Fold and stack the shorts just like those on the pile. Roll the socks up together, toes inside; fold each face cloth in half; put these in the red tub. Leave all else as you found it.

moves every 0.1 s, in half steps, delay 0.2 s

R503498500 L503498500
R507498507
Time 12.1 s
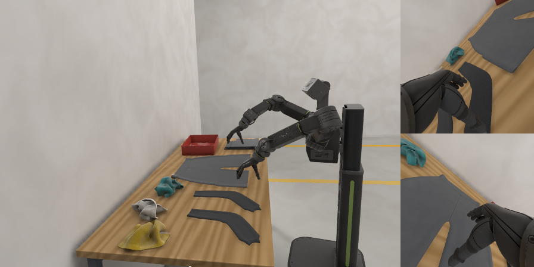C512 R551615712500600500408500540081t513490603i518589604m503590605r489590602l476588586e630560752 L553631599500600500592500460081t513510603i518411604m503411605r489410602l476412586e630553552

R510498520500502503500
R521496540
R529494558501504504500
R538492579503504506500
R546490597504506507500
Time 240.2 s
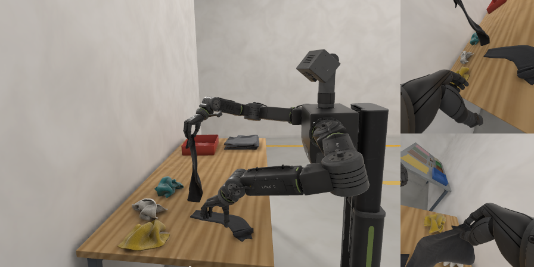C512 R483571581476595482424470442000t513534604i518547605m502542606r489539602l477540592e570555644 L505621481494600506567508426066t512500604i518422605m504421605r489421602l477420590e583561422

R479502563497520503500
R479502563497518503500
R480502561498518504500
R482502557500516503500
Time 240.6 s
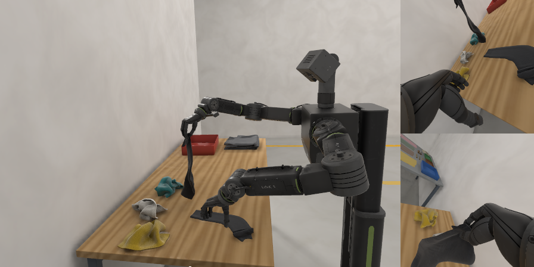C512 R479571590473595483419468451000t513534604i518547605m502542606r489539602l477540592e571556646 L505621481494600506567508426066t512500604i518422605m504421605r489421602l477420590e583561422

R485502552500514503500
R490502542499512501500
R493502534
R498500521499506501500
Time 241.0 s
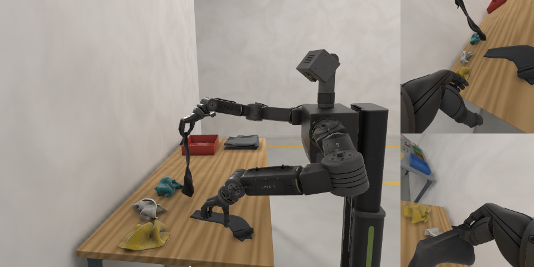C512 R476572598470594485416467457000t513534604i518547605m502542606r489539602l477540592e573557648 L505621481494600506567508426066t512500604i518422605m504421605r489421602l477420590e583561422

hold
hold
hold
hold
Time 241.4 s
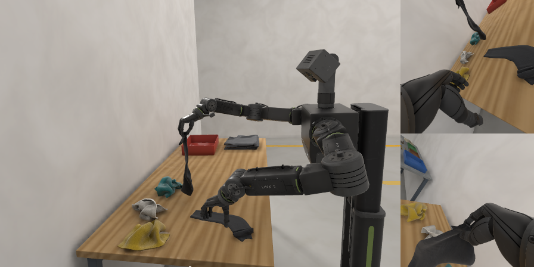C512 R475572601470594485415466460000t513534604i518547605m502542606r489539602l477540592e573557648 L505621481494600506567508426066t512500604i518422605m504421605r489421602l477420590e583561422

hold
hold
hold
hold
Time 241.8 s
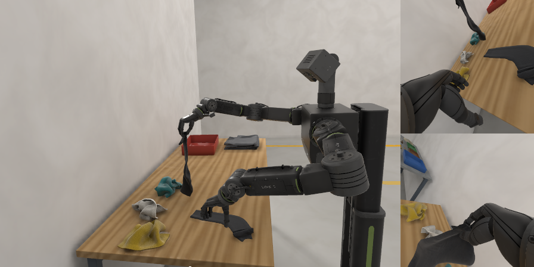C512 R475572601470594485415466460000t513534604i518547605m502542606r489539602l477540592e573557648 L505621481494600506567508426066t512500604i518422605m504421605r489421602l477420590e583561422

hold
hold
hold
hold
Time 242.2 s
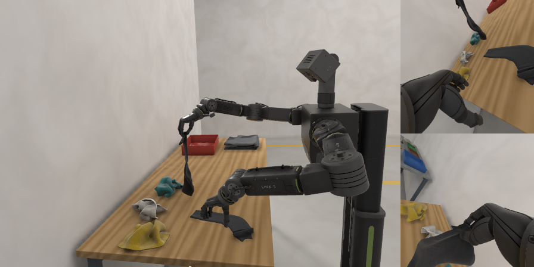C512 R475572601470594485415466460000t513534604i518547605m502542606r489539602l477540592e573557648 L505621481494600506567508426066t512500604i518422605m504421605r489421602l477420590e583561422

hold
hold
hold
hold
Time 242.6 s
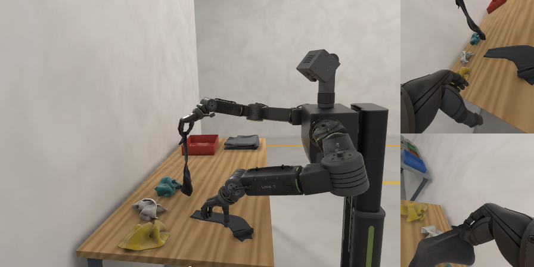C512 R475572601470594485415466460000t513534604i518547605m502542606r489539602l477540592e573557648 L505621481494600506567508426066t512500604i518422605m504421605r489421602l477420590e583561422

hold
hold
hold
hold
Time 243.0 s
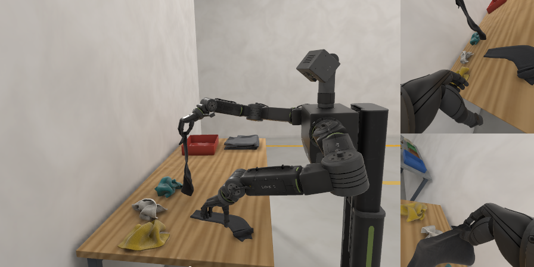C512 R475572601470594485415466460000t513534604i518547605m502542606r489539602l477540592e573557648 L505621481494600506567508426066t512500604i518422605m504421605r489421602l477420590e583561422

hold
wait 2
R508502503
R514506506
R522514509501500501500
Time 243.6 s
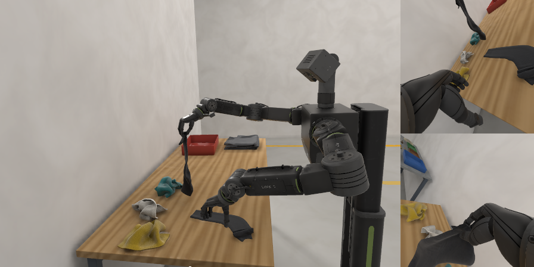C512 R475572601470594485415466460000t513534604i518547605m502542606r489539602l477540592e573557649 L505621481494600506567508426066t512500604i518422605m504421605r489421602l477420590e583561422

R529520511500500503500
R535530514
R539536516498500504500
R540542517
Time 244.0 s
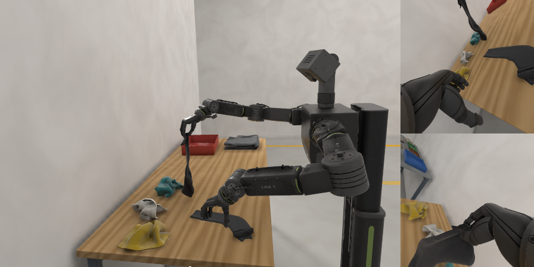C512 R478575602468594485415465460000t513534604i518547605m502542606r489539602l477540592e577559652 L505621481494600506567508426066t512500604i518422605m504421605r489421602l477420590e583561422

R540544517498500504500
R540544517497498506500
R540546517
R540544517496496504500
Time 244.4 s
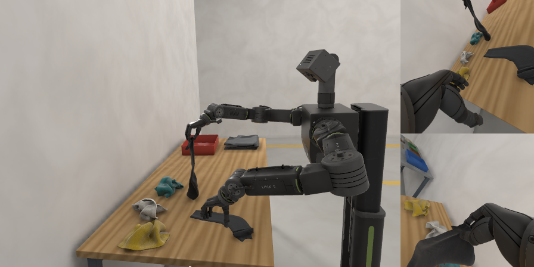C512 R484582605466593485416463460000t513534604i518547605m502542606r489539602l477540592e583563657 L505621481494600506567508426066t512500604i518422605m504421605r489421602l477420590e583561422

R540544517496496504500
R543546517497496506500
R543544517497496506500
R542544516497496506500
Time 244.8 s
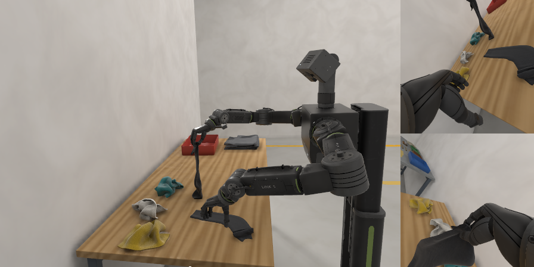C512 R490589607464592482418460459000t513534604i518547605m502542606r489539602l477540592e589568662 L505621481494600506567508426066t512500604i518422605m504421605r489421602l477420590e583561422

R540544517497496506500
R540546517
R540546517498496504500
R542546516496496504500
